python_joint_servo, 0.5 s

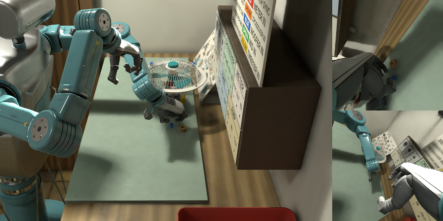R joints 113 44 -49 107 98 -98 23, 468 -164 1145, 0 0 -100, 71 71 0, 40, tips 15 9 115, 15 84 117, 6 44 74. L joints 108 5 -108 79 59 -88 82, 608 61 838, -6 34 -94, -98 -17 0, 9, tips 17 -29 106, 18 -65 107, 6 -43 74. Torso joints 192. Base. Camera 572 -1144 1671, 1 84 -54, 100 -1 1
right.servo_j([1.971, 0.771, -0.858, 1.870, 1.706, -1.713, 0.394])
right.gripper.move(0.040)
right.move_thumb(0.015, 0.009, 0.115)
right.move_index(0.015, 0.084, 0.117)
right.move_middle(0.006, 0.044, 0.074)
left.servo_j([1.882, 0.082, -1.890, 1.380, 1.023, -1.542, 1.438])
left.gripper.move(0.009)
left.move_thumb(0.017, -0.029, 0.106)
left.move_index(0.018, -0.065, 0.107)
left.move_middle(0.006, -0.043, 0.074)
torso.move(0.192)
base.move(0.000, 0.000, 0.000)

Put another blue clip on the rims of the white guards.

right.gripper.move(0.039)
left.servo_j([1.842, 0.102, -1.912, 1.393, 0.982, -1.517, 1.463])
left.move_thumb(0.017, -0.030, 0.106)
left.move_index(0.018, -0.064, 0.107)
